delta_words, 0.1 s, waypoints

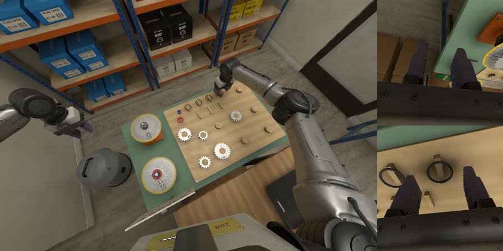R 199 640 483, 0 100 0, 90 0 43, 63. L -429 485 165, 9 98 -15, 85 0 52, 37. Base. Camera 687, 0 93 36, 100 0 0

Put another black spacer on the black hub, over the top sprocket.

R left 1 down 24 near 2 L right 0 ccw 1 B500500500
